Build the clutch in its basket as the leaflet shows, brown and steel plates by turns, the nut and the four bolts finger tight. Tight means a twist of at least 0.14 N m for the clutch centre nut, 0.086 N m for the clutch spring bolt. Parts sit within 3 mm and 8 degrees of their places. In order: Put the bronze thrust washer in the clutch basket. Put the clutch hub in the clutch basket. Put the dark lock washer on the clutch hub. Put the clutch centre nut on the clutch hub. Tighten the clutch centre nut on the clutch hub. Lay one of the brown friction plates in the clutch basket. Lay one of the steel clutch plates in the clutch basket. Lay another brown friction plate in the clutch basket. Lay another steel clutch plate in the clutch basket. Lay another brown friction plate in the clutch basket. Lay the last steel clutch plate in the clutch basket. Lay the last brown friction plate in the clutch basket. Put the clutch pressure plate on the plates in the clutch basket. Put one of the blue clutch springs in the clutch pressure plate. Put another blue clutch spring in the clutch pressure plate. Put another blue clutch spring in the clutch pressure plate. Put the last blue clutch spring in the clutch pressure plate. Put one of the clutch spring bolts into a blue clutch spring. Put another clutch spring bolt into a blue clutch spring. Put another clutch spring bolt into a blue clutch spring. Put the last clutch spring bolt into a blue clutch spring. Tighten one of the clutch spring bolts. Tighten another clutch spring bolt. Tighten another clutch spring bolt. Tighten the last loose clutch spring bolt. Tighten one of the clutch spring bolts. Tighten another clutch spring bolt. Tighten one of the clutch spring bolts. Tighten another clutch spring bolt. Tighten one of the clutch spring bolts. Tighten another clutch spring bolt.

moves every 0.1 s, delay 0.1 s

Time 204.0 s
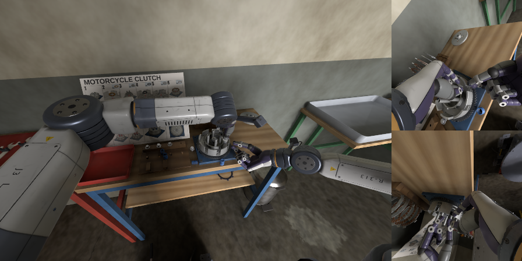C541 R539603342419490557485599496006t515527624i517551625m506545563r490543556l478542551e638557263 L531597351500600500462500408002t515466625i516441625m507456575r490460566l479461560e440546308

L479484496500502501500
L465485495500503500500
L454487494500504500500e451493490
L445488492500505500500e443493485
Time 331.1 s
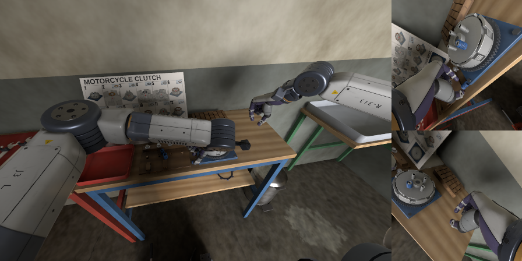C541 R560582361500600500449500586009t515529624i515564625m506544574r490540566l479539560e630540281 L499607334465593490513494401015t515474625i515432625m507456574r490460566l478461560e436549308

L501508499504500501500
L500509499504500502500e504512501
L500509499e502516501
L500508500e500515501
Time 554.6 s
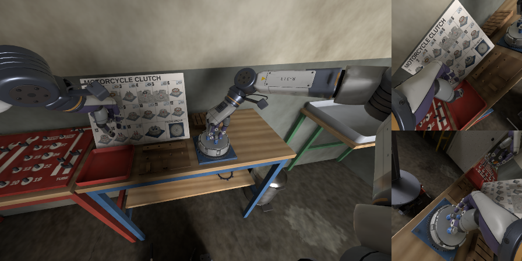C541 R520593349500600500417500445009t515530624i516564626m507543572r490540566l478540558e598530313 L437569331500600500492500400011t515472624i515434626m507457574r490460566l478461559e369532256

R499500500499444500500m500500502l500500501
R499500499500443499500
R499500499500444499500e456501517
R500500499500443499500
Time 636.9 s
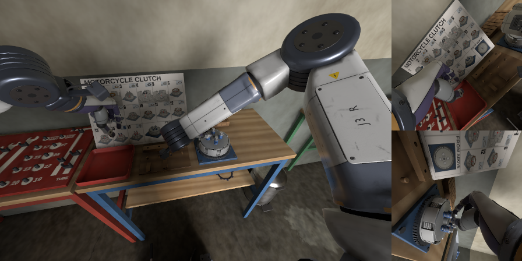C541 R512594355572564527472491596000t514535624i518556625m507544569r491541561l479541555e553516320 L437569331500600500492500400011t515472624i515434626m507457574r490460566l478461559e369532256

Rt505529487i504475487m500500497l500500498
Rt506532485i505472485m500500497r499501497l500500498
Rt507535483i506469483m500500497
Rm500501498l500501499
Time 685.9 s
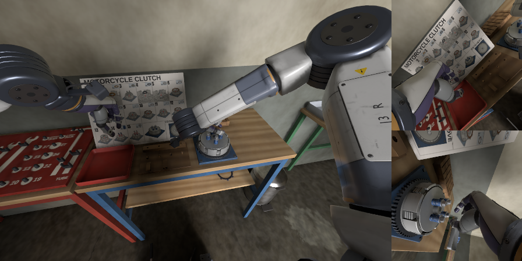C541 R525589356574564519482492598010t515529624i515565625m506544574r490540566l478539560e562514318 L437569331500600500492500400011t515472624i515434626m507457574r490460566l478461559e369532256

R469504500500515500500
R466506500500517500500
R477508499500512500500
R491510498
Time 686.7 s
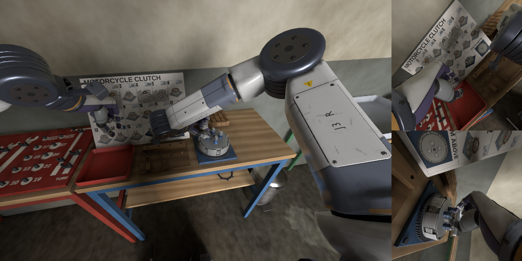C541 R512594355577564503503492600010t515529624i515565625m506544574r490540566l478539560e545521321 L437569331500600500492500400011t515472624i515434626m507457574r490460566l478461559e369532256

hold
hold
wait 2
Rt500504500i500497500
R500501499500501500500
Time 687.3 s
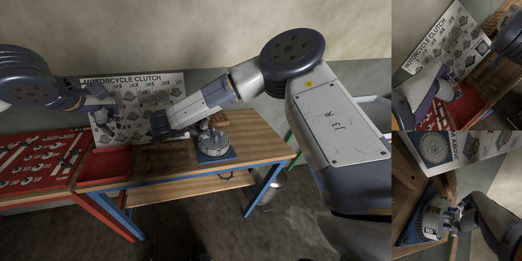C541 R512594355577564503503492600009t515530624i516565625m506544574r490540566l478539560e545521321 L437569331500600500492500400011t515472624i515434626m507457574r490460566l478461559e369532255

Rt500504500i500496500
Rt500499500i500496500
Ri500496500
Ri500496500
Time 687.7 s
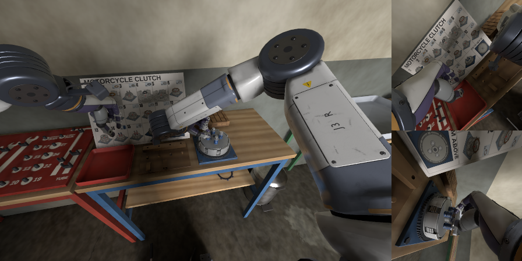C541 R512594355577564502504492600005t515532624i516561625m506544574r490540566l478539560e545521321 L437569331500600500492500400011t515472624i515434626m507457574r490460566l478461559e369532256

Rt501505499i501496499
R500500500499501500500t501508498i501494498m500500498r500500498l501501498
R500500501499508500500t501509498i501494498m500500497r500500497
R500501502500516500500i501494498l501500497
R500501503500519500500i501493498m500500497r500500497l500500498
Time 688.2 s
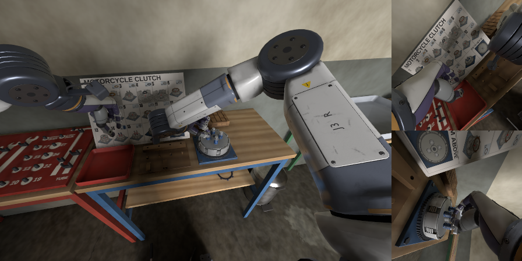C541 R512594355577564496511493599001t514535624i516558625m506544572r490540564l479540558e543523322 L437569331500600500492500400011t515472624i515434626m507457574r490460566l478461559e369532256

R500501503500519500500t502507498i501491497m500500497l500500498
R500501501500512500500t503508498m500500497r500501498l500501498
Rt503510497i501490496r500501498
Rt504511497i502489496m500500498
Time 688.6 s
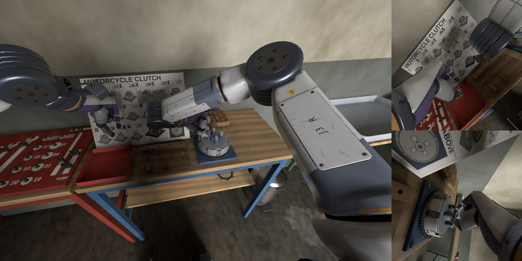C541 R512594355574564480532492594001t513535624i516557625m506544569r490541561l479540555e539526322 L437569331500600500492500400011t515472624i515434626m507457574r490460566l478461559e369532255

Rt504512497i502488496
Rt504513496i502487495
Rt504514496i503485495
Rt504515495i503484494
Rt504516494i503483493
R500501500t504518493i502481492l500500499
R500501501500505500500t504519493i503480492m500500499r500501499
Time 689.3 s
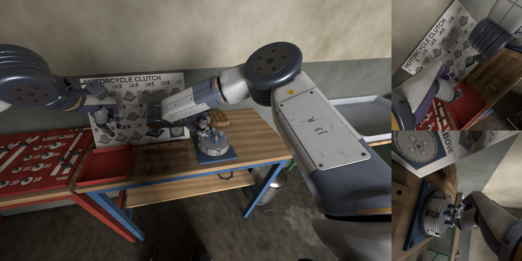C541 R512594355574564480532492594000t514536624i516557625m506544568r490541560l479540555e539526322 L437569331500600500492500400011t515472624i515434626m507457574r490460566l478461559e369532255

R501501501500512500500e491503499
R501501501500514500500t505521492i504479491m500500499
R500500501t505522491i504478490m500500499r499500499l500501499e493501499
Rt506523491i504477489e497499499
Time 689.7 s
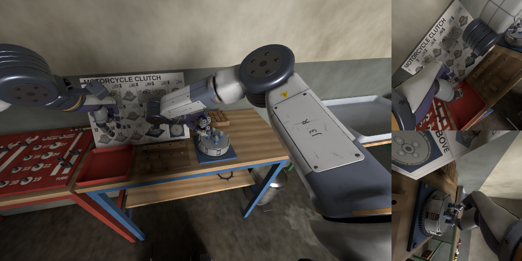C541 R512594355570564470545492589000t514536624i516557625m506544567r490542559l479540554e537527322 L437569331500600500492500400011t515472624i515434626m507457574r490460566l478461559e369532255

Rt506524490i504476488m500500499
Rt506525489i504475488m500500499r500501499
Rt505526488i504474487
Rt506527488m500500499l501500499
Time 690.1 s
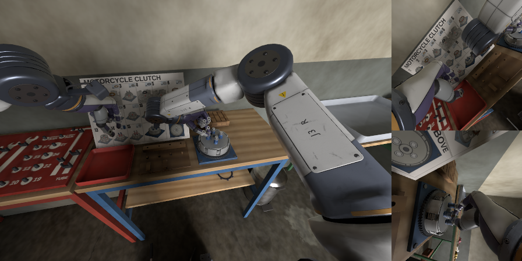C541 R512594355570564470546492589000t514536624i516557625m506544566r490542558l478541553e536527322 L437569331500600500492500400011t515472624i515434626m507457574r490460566l478461559e369532255

Rt507528487i506473486r500500499
Rt507529486i506472485m500500499
R500501500500502500500t507530486i506471485r500500499l500500499
R501501501500509500500t507531485i506470484m500500499e491498497
R501501502500515500500t507532484i506469483r500501499e484498495
R500501501500511500500
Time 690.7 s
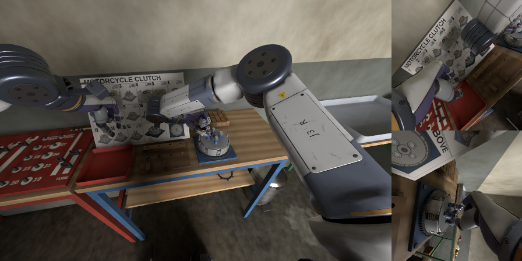C541 R512594355569564466550492586000t514536624i516556625m506544564r490542557l478541552e535527322 L437569331500600500492500400011t515472624i515434626m507457574r490460566l478461559e369532255

Rt508533483i507468482m500501499r500501499
R500501500
hold
Ri507469483m500500499l500501499
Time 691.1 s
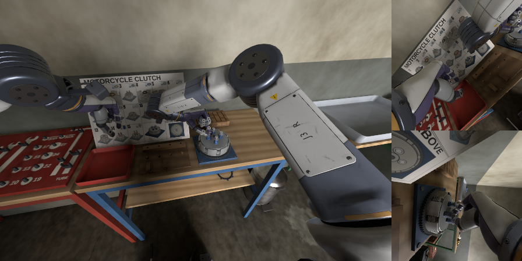C541 R512594355565564460558492581000t514536624i516556625m506545563r490543556l478541551e532527321 L437569331500600500492500400011t515472624i515434626m507457574r490460566l478461559e369532255

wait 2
Rt504518493i503483493
Rt499500500i500499500l500499501
Rt500498500i500502500m500500501
R500501500500501500500t500496500i499504500
Rt501494500i499506500m500500502r500499502l500500501
Rt502494500i499506500m500497504r500498506l500500503
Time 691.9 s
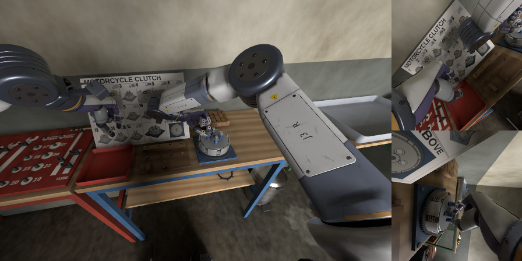C541 R512594355565564459558492581003t513534624i516559625m507545563r490543556l478541551e532527321 L437569331500600500492500400011t515472624i515434626m507457574r490460566l478461559e369532256

R500500500t502497500i500506500m500499504r500499504l501499503
Ri500502500m500499507r500497504l501498506
Ri500499500r500498504
Ri500498500m500500505r500499505
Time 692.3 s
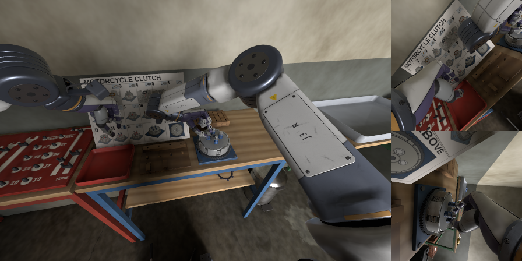C541 R512594355565564459559492581011t515529624i515566625m507543569r490541562l478540556e532527321 L437569331500600500492500400011t515472624i515434626m507457574r490460566l478461559e369532255

Rt500500501l500500502
Rm500500502l501500501
hold
hold
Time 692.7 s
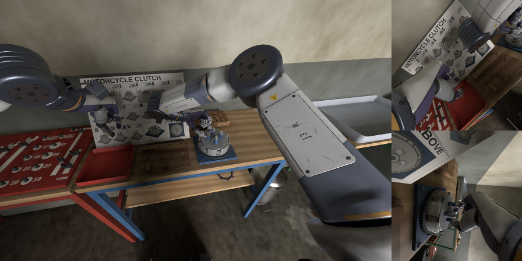C541 R512594355565564459559492581010t515529625i515564625m507543573r490540566l479539559e532527321 L437569331500600500492500400011t515472624i515434626m507457574r490460566l478461559e369532255

hold
R500500498499486500500e510495501
R499500496500471500500
R499499495500465500500
R499499494500465500500
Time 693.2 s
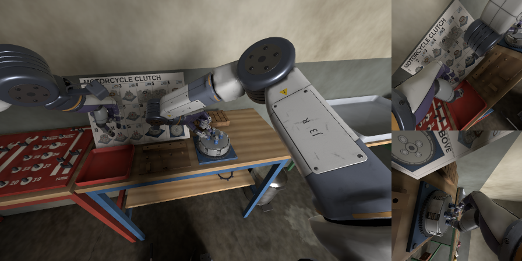C541 R512594355575564482529492595010t515529625i515564625m507543574r490540566l479539559e537522320 L437569331500600500492500400011t515472624i515434626m507457574r490460566l478461559e369532255

R499500494500465500500
R500501495500465501500e527482495
R501501496500465501500e539494501
R502500496500466501500e549506506
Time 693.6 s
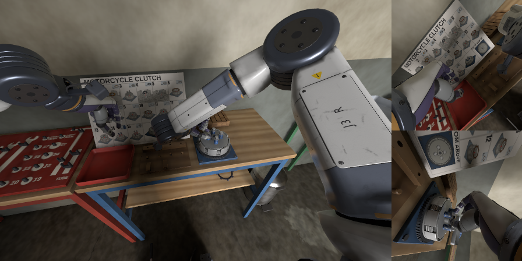C541 R512594354575564517485492599010t515529625i515564625m507543574r490540566l479539559e545515318 L437569331500600500492500400011t515472624i515434626m507457574r490460566l478461559e369532255

R503500496500466500500e550504502
R503500496500467500500
R502500497500479500500
R501500498
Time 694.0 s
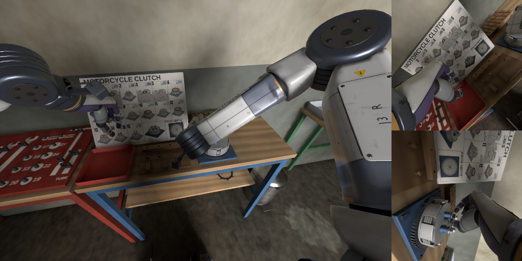C541 R512594354559564549441492581010t515529625i515564625m507543574r490540566l479539559e563515318 L437569331500600500492500400011t515472624i515434626m507457574r490460566l478461559e369532255

R499500500500499500500
hold
hold
hold
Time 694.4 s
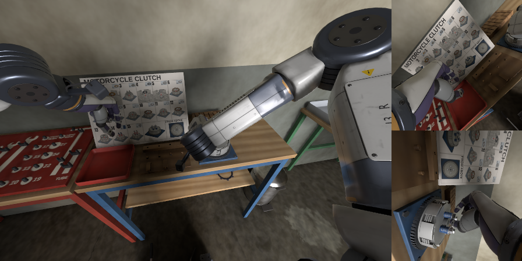C541 R512594354558564551439492579010t515529625i515564625m507543574r490540566l479539559e566515318 L437569331500600500492500400011t515472624i515434626m507457574r490460566l478461559e369532255

hold
hold
R500501501t500506499i500496500
R501501501
Rt500506500i500496500
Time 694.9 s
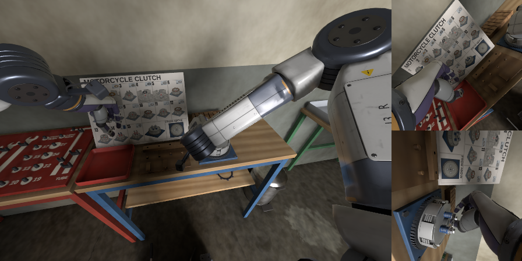C541 R512594354558564551439492579006t515531624i515562625m507543574r490540566l479539559e566515318 L437569331500600500492500400011t515472624i515434626m507457574r490460566l478461559e369532255

Rt500499500i500496500
Ri500495500
Rt501508498i501493498
Rt503523492i503482492m500500498r500500497l500500498
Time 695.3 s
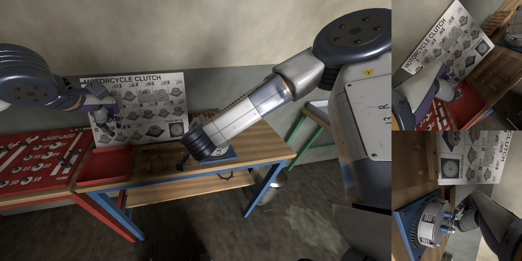C541 R512594354558564551439492579005t514531625i516559626m507543574r490540566l479539559e566515318 L437569331500600500492500400011t515472624i515434626m507457574r490460566l478461559e369532256

R500500500500501500500t505535485i506472485m500500497
R499501501499508500500t506534483i506470483r500500497l501500497
R498501502499515500500t505530486i506472486m500500497r500500497
R498501502500520500500t504525489i504477489m500500497r500500497l501501498
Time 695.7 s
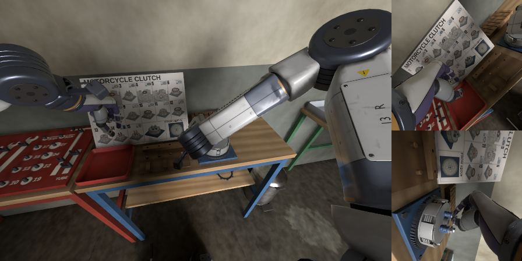C541 R512594354561564546445493583000t514536623i516557624m507543571r490540563l479539557e564515318 L437569331500600500492500400011t515472624i515434626m507457574r490460566l478461559e369532256

R498501502500519500500t505528487i505474487m500500497l500500498
R499501501500512500500t507532485i506472485m500500497r500500497l500500498
Rt507534483i505471484m500500497l500500498
Rt508534483m500500497r500501497l500501498
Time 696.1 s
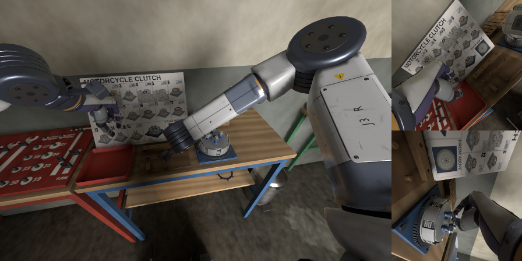C541 R512594354569564532465492593000t513536624i516556624m507544567r490540560l479540554e557517320 L437569331500600500492500400011t515472624i515434626m507457574r490460566l478461559e369532255

Rm500500497l500501498
hold
Rm500501498r499501498l500501499
hold
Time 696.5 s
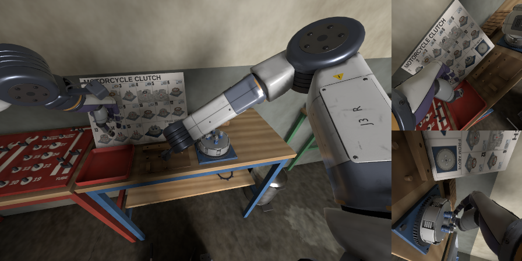C541 R512594354570564532465492593000t513536624i516556624m507544564r490541557l479541552e556517320 L437569331500600500492500400011t515472624i515434626m507457574r490460566l478461559e369532256

hold
R499501501500509500500t509534483r500502499l500501499
R499501502499515500500
R499501501499512500500
hold
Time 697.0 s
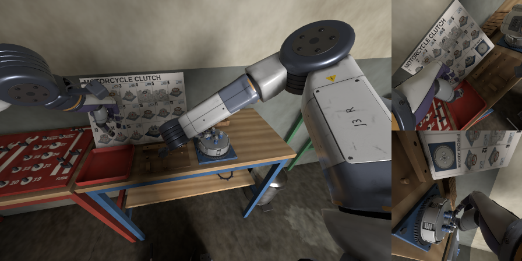C541 R512594355573564524475492596000t513536624i516556624m507545563r490543556l478542551e553519321 L437569331500600500492500400011t515472624i515434626m507457574r490460566l478461559e369532256

hold
hold
hold
R500501501500509499500
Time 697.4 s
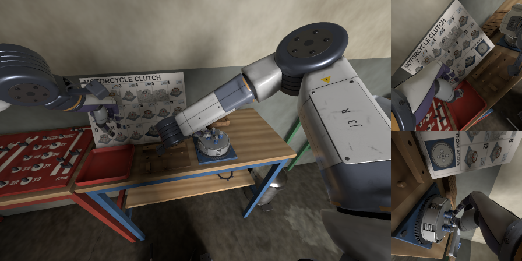C541 R512594355573565521479492597000t513536624i516556624m507545563r490543556l478542551e552519321 L437569331500600500492500400011t515472624i515434626m507457574r490460566l478461559e369532255

R500501502500516499500
R499501501499512500500
hold
Rt510534483i506472485
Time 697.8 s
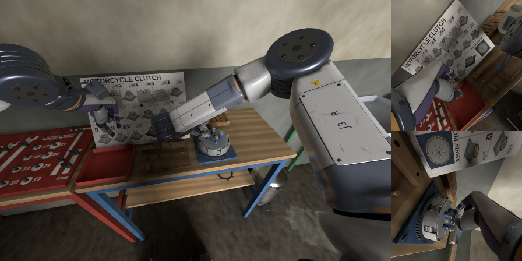C541 R512594355576564510493493599000t513536624i516556624m507545563r490543556l478542551e548521322 L437569331500600500492500400011t515472624i515434626m507457574r490460566l478461559e369532255

hold
hold
R500500500500500500500
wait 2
Rt510534482
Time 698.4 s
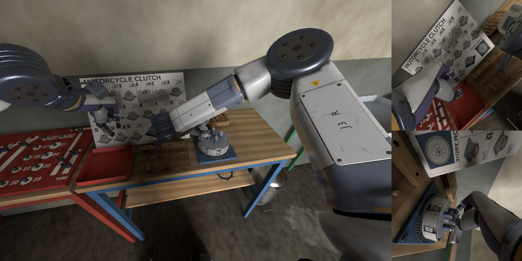C541 R512594355576564510493492599000t514536624i516556624m507545563r490543556l478542551e548521322 L437569331500600500492500400011t515472624i515434626m507457574r490460566l478461559e369532255

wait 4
Rt508525489i504480491
Rt502508498i501494498
Rt500499500i500501500
Rt500497500i500503500
Rt501496500i500505500
hold
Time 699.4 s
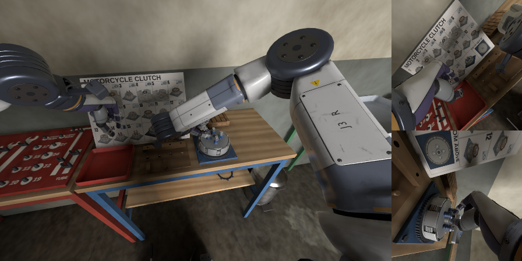C541 R512594355576564510493492599003t513534624i516558625m507545563r490543556l478542551e548521322 L437569331500600500492500400011t515472624i515434626m507457574r490460566l478461559e369532255

Rt501497500
Rt500497500i499500500m500500502r500499502l500499501
Rt500498500i499501500r500498504l500499503
Rt501499500i499501501m500499507r500497505l500499504
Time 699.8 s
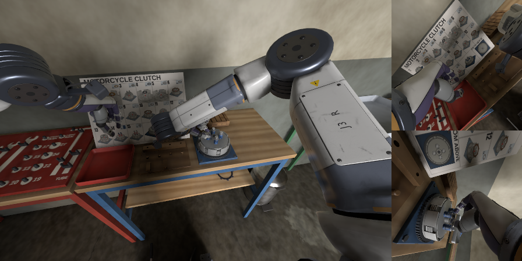C541 R512594355576564510493493599009t514529624i516562625m507545564r490543557l478542551e548521322 L437569331500600500492500400011t515472624i515434626m507457574r490460566l478461559e369532255

Ri500502501m499499504r500499506l501498506
Rm499497505
Rm500499504r500500504l500500503
Rl500500502
